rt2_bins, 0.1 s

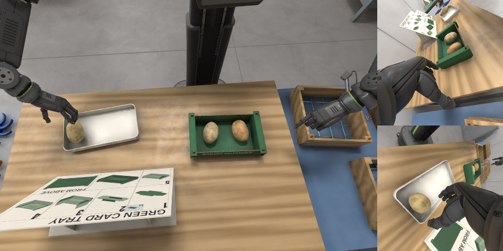R 364 -601 128, 41 -22 -88, -14 94 -30, 59, tips 12 3 104, 17 75 105, 3 75 105, -11 76 102, -23 75 92. L 478 230 143, 0 0 -100, -27 96 0, 61, tips 12 11 103, 13 -89 104, 5 -37 62, -8 -34 55, -18 -33 50. Base. Camera 685 -216 745, -37 6 -93, 12 99 2

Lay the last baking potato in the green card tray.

0 129 128 119 128 128 128 27 128 127 128 128 129 128 128 129 128 128 129 128 128 128 128 128 128 128 128 128 128 62 128 128 128 128 128 128 128 128 128 128 128 128 128 128 128 128 128 128
